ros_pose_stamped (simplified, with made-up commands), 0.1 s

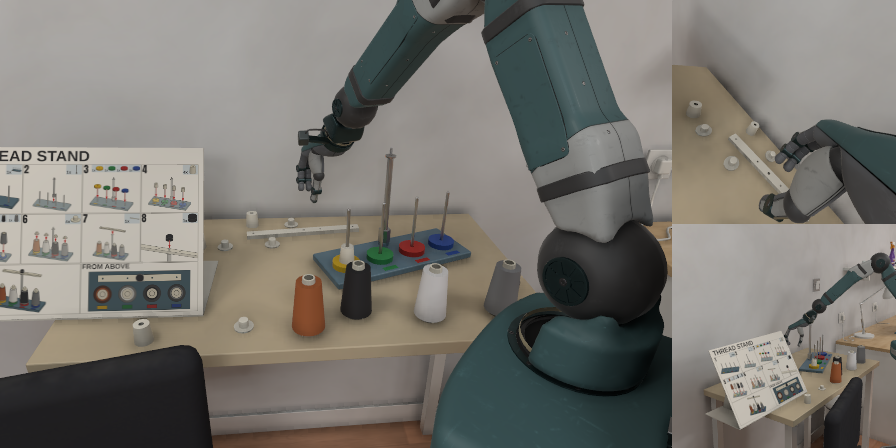R 622 -205 933, 10 8 -99, 86 -51 5, 41, tips 15 19 125, 24 75 125, 7 75 125. Base. Camera 22 497 1309, 54 -72 -44, -79 -61 3
pose: {position: {x: 0.6225, y: -0.2047, z: 0.9332}, orientation: {x: -0.866, y: -0.496, z: -0.063, w: 0.010}}
gripper: {position: 0.0410}
thumb: {thumb_x: 0.0152, thumb_y: 0.0190, thumb_z: 0.1247}
index: {index_x: 0.0240, index_y: 0.0749, index_z: 0.1254}
middle: {middle_x: 0.0067, middle_y: 0.0750, middle_z: 0.1250}
base: {forward: 0.0000, left: 0.0000, turn_left: 0.000}

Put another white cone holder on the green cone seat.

pose: {position: {x: 0.6613, y: -0.2066, z: 0.9232}, orientation: {x: -0.832, y: -0.553, z: -0.028, w: -0.015}}
gripper: {position: 0.0413}
thumb: {thumb_x: 0.0154, thumb_y: 0.0183, thumb_z: 0.1247}
index: {index_x: 0.0240, index_y: 0.0752, index_z: 0.1254}
middle: {middle_x: 0.0066, middle_y: 0.0753, middle_z: 0.1258}
base: {forward: -0.0001, left: 0.0000, turn_left: 0.000}
